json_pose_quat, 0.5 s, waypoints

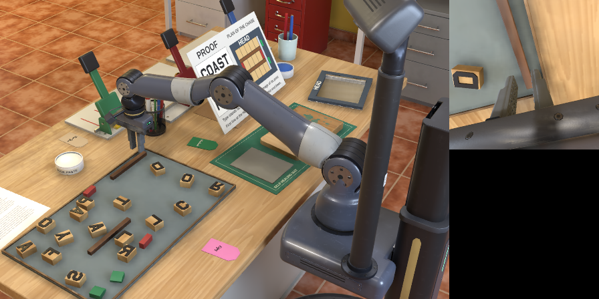R 726 67 61, 0 0 -100, 100 0 0, 22. Base. Camera -410 1280 1189, 46 -68 -57, -83 -56 0
{"arm": {"position": [0.726, 0.067, 0.061], "rotation": [0.002, 0.708, 0.706, 0.001], "gripper": 0.022}, "base": [0.000, 0.000, 0.000]}

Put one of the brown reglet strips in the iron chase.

{"arm": {"position": [0.727, 0.071, 0.036], "rotation": [0.002, 0.708, 0.706, 0.002]}}
